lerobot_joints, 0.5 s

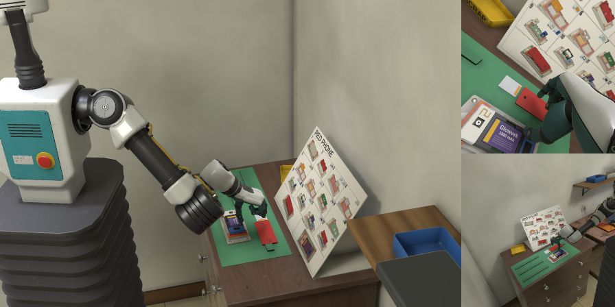R joints -35 43 110 -4 -70 97, 246 -500 54, 1 -2 -100, 36 -93 2, 38, tips 15 10 124, 15 83 125, 6 44 74, -10 40 66, -21 39 60. Torso joints 460. Base. Camera -1275 -688 1196, 85 14 -51, 13 -99 -5
{"j1.pos": -35.0, "j2.pos": 43.2, "j3.pos": 109.6, "j4.pos": -4.5, "j5.pos": -70.3, "j6.pos": 97.3, "grip.pos": 40, "thumb_x.pos": 14.7, "thumb_y.pos": 10.1, "thumb_z.pos": 124.2, "index_x.pos": 14.9, "index_y.pos": 83.1, "index_z.pos": 125.4, "middle_x.pos": 6.2, "middle_y.pos": 43.9, "middle_z.pos": 74.0, "ring_x.pos": -9.8, "ring_y.pos": 40.1, "ring_z.pos": 66.1, "little_x.pos": -21.1, "little_y.pos": 39.2, "little_z.pos": 59.5, "t1.pos": 460.3, "forward.pos": 0.0, "left.pos": 0.0, "turn_left.pos": 0.0}

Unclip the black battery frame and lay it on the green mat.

{"j1.pos": -24.1, "j2.pos": 23.9, "j3.pos": 110.2, "j4.pos": -16.6, "j5.pos": -78.7, "j6.pos": 84.5, "grip.pos": 40, "thumb_x.pos": 15.3, "thumb_y.pos": 10.6, "thumb_z.pos": 123.9, "index_x.pos": 14.9, "index_y.pos": 83.1, "index_z.pos": 125.3, "middle_x.pos": 6.2, "middle_y.pos": 43.9, "middle_z.pos": 74.1, "ring_x.pos": -9.9, "ring_y.pos": 40.0, "ring_z.pos": 65.9, "little_x.pos": -20.9, "little_y.pos": 39.4, "little_z.pos": 59.6, "t1.pos": 460.2, "forward.pos": -0.1, "left.pos": 0.0, "turn_left.pos": 0.0}
